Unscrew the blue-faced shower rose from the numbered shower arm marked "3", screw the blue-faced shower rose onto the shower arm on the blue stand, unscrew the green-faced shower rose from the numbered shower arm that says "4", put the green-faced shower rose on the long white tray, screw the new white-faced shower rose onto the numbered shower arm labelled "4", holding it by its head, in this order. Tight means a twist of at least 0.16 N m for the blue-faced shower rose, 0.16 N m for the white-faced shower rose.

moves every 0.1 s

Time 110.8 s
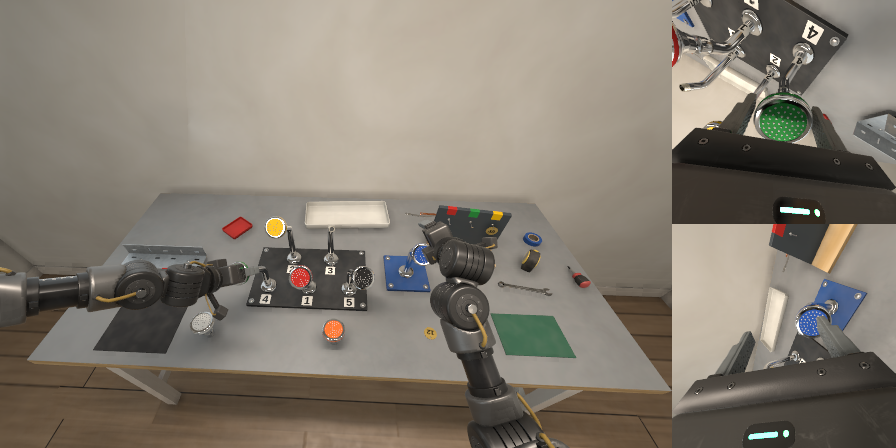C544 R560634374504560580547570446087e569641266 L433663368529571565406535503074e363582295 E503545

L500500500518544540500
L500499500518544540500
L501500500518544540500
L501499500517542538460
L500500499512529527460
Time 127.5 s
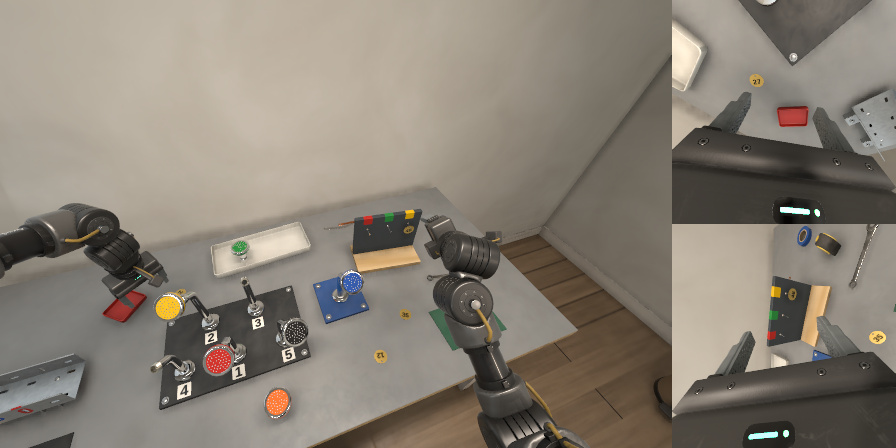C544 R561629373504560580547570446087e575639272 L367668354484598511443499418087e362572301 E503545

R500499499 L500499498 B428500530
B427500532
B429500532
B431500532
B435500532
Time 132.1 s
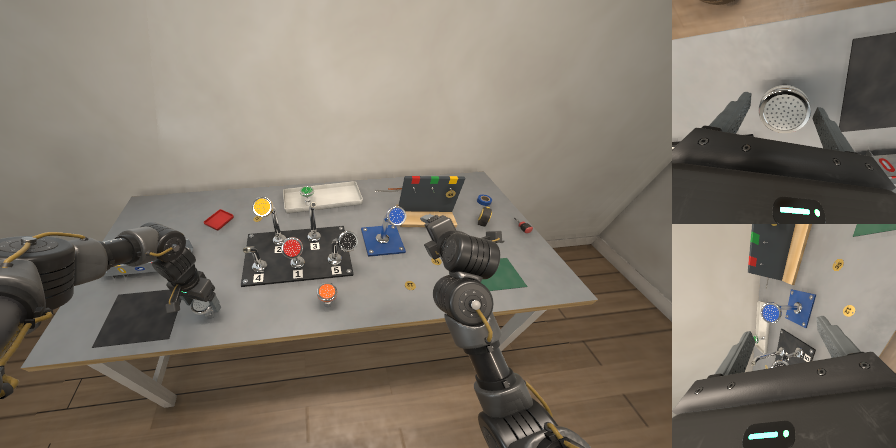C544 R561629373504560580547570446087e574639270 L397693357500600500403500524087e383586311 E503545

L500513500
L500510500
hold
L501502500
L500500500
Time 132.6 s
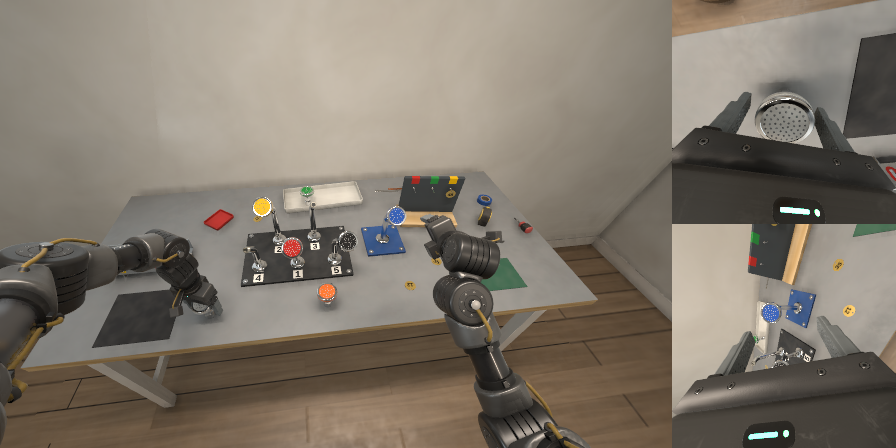C544 R561629373504560580547570446087e574639270 L397698357500600500403500524087e385589312 E503545

L500500500500500500460
L500500500500500500460
L500500500500500500460
L500500500500500500460
L500499500500500500460
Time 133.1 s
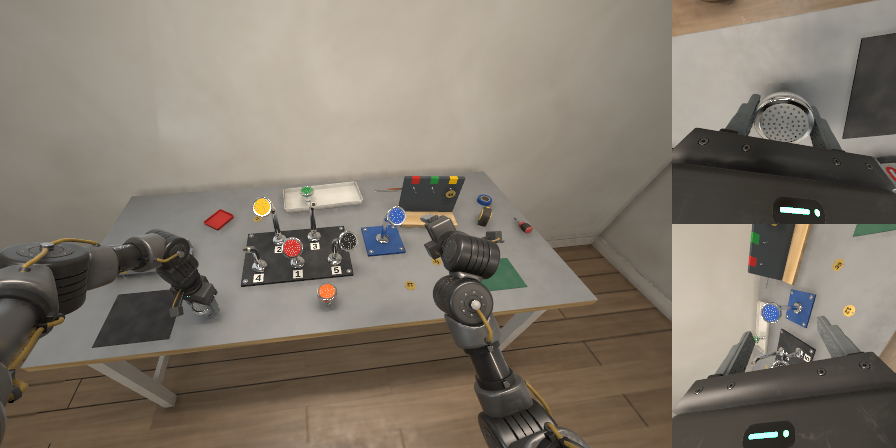C544 R561629373504560580547570446087e574639270 L397698357500600500403500524065e386589312 E503545

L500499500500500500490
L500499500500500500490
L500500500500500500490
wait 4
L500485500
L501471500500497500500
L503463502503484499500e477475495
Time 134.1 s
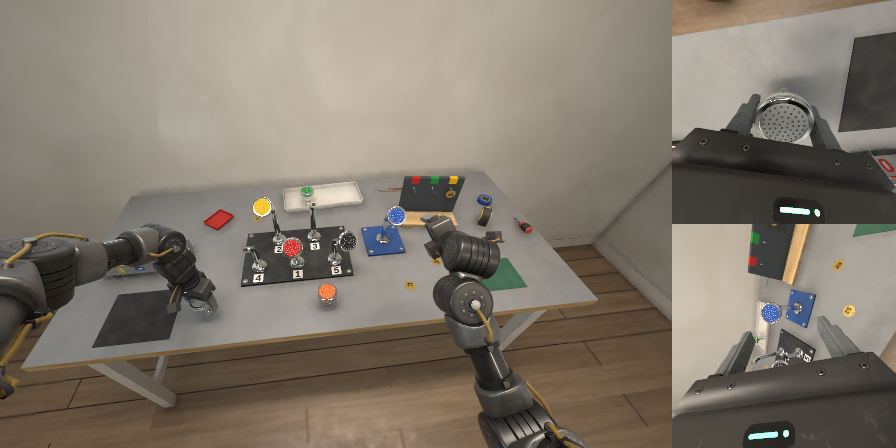C544 R561629373504560580547570446087e574639269 L397692357500600501402500521064e383586311 E503545

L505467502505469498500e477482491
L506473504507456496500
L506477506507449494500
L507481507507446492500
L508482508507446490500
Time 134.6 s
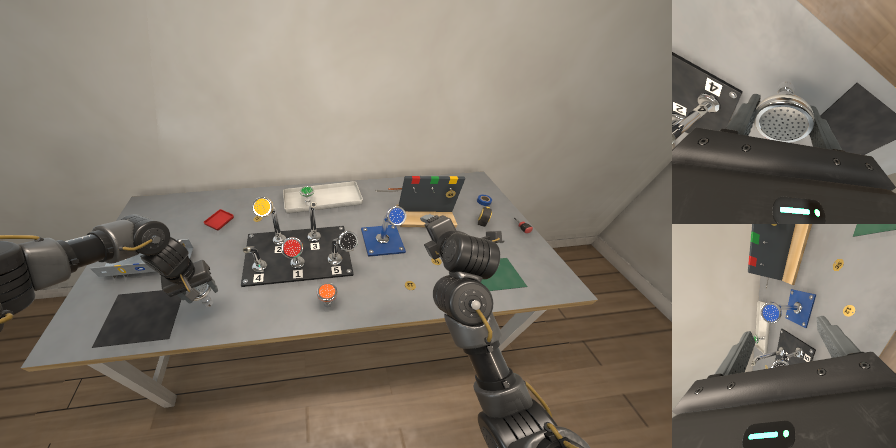C544 R561629373504560580547570446087e574639270 L399681360503599512410508456064e372581305 E503545

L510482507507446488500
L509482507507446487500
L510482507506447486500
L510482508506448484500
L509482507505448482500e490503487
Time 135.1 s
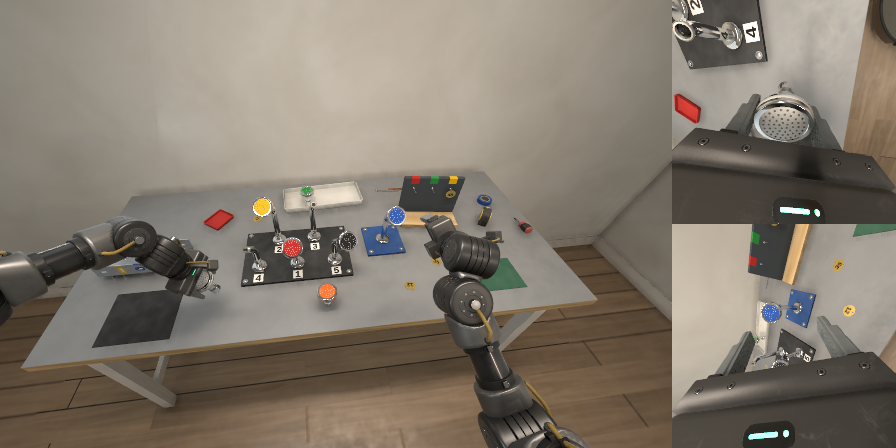C544 R561629374504560580547570446087e574639270 L404672364507596527479528406064e366584297 E503545

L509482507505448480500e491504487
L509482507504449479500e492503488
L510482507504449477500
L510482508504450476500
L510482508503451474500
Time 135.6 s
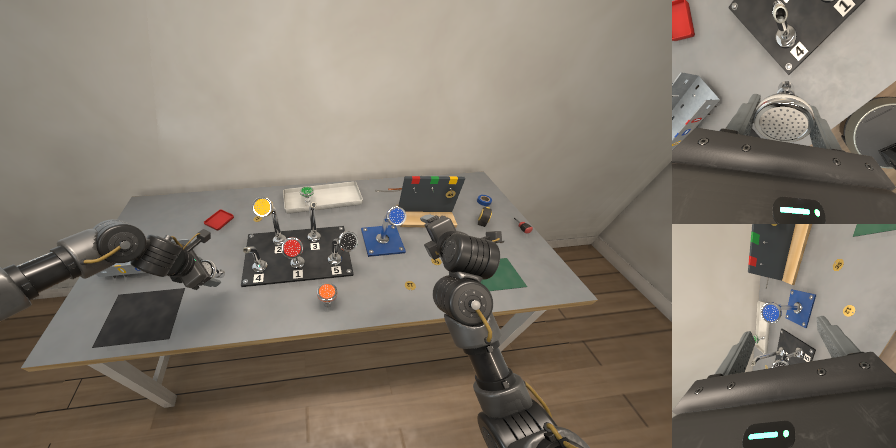C544 R561629373504560580547570446087e574639270 L408664367511590542565526428064e363586291 E503545

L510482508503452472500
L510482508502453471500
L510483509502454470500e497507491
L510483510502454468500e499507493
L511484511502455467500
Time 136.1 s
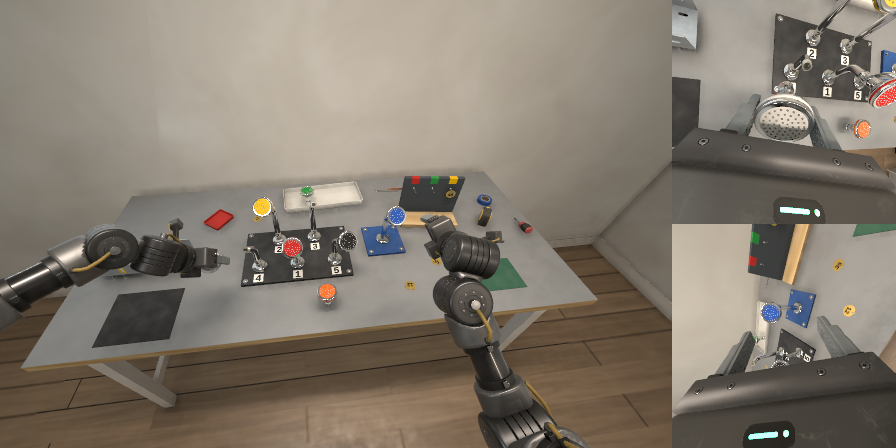C544 R561629373504560580547570446087e574639270 L413656371514582555599485498064e361590287 E503545

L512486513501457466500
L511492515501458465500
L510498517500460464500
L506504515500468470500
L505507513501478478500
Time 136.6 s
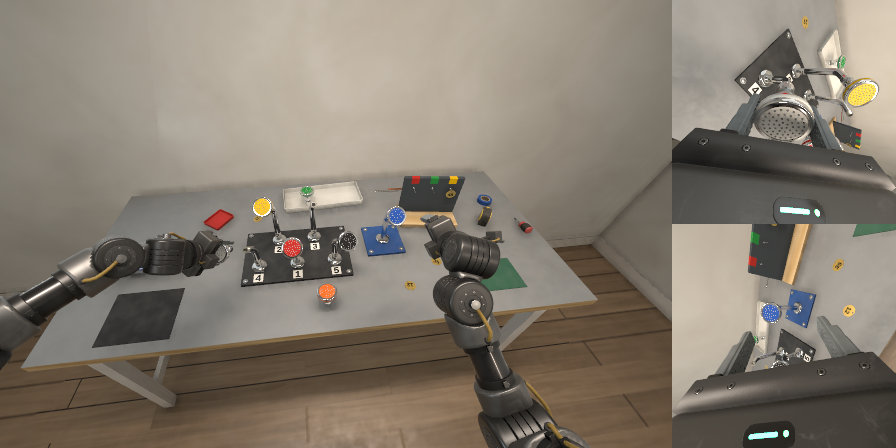C544 R561629373504560580547570446087e574639270 L418653378517573566558438553064e364598284 E503545

L502506507501488489500
hold
L500499500
hold
hold
L505504503498503497500
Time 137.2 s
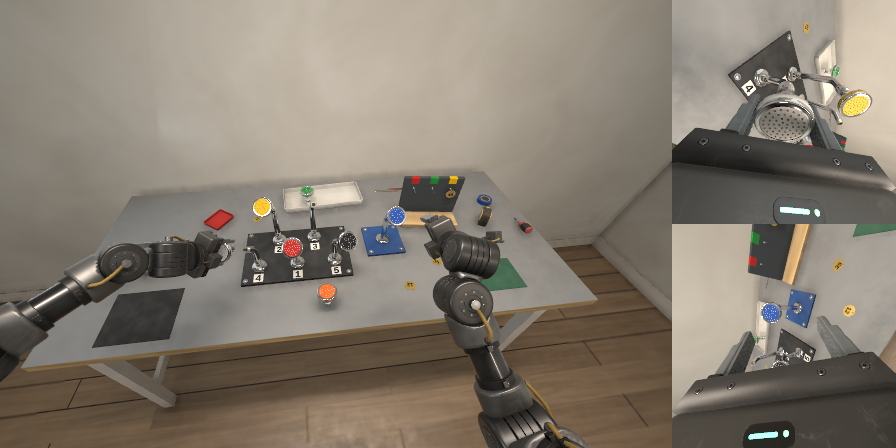C544 R561629373504560580547570446087e574639270 L418654380517571569546433558064e365601283 E503545

L509509506495507494500
L513513509493509493500
L513514509494508493500
L510513509496505496500
L507512509
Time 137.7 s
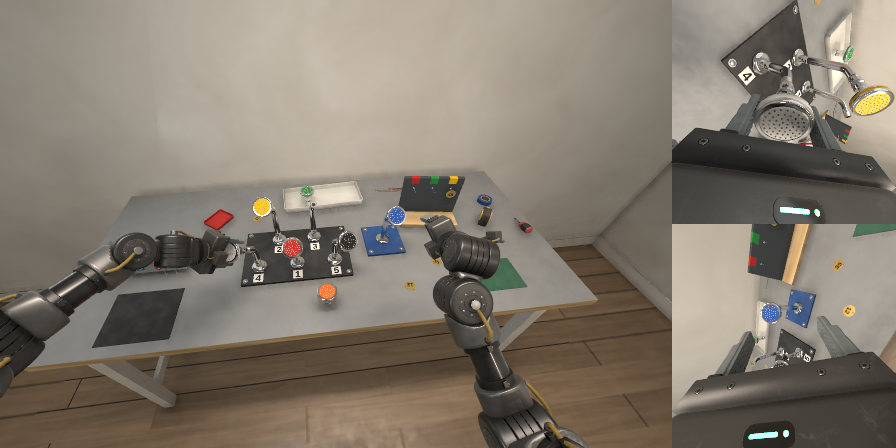C544 R561629373504560580547570446087e574639269 L423661384531574560546433559064e370602288 E503545

L504509508
L503508507
L501506506500500500500
L502504505
L501502503
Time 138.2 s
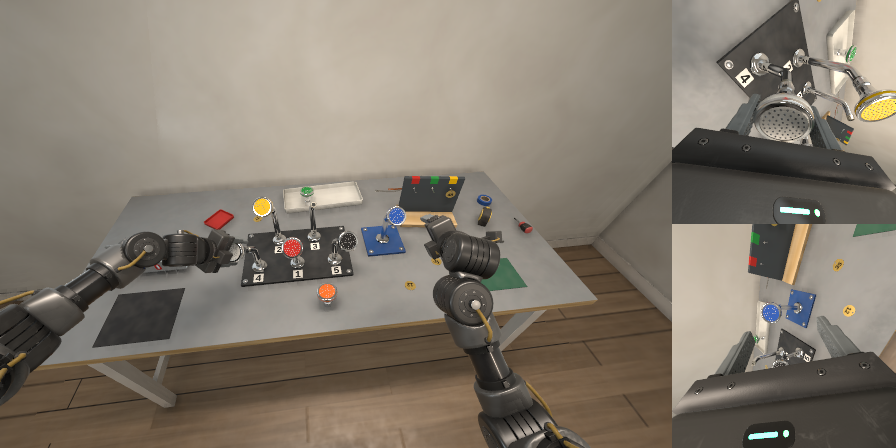C544 R561629374504560580547570446087e574639270 L424664388531574559546433559064e374604291 E503545

hold
hold
hold
L500503502503510509500e499492506
L499503502505520519500
